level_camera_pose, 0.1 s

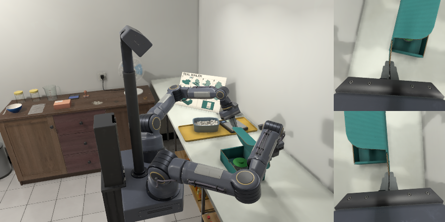R 460 751 1014, 17 92 36, 94 -26 22, 1. L 378 753 1336, 35 91 -24, -90 25 -35, 1. Base. Camera 935, -2 43 90, 100 4 0
R615688503517592536594474522001 L594688584535591476410525465001 B500500500

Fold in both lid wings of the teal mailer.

R613688504521591536596474508000 L593689583537590478413525457000
